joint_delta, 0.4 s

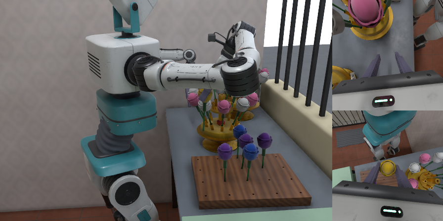R joints 105 68 -86 120 -46 97 104, 276 -211 339, -35 34 -87, 71 71 -1, 53. L joints 68 47 -73 88 98 -81 -69, 479 179 141, -11 -40 -91, -96 27 -1, 54. Torso joints 374. Base. Camera -320 -1118 704, 41 84 -36, 89 -45 -3

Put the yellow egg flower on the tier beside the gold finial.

R529331521335523527534496 L500501500501500500500500 B500500500
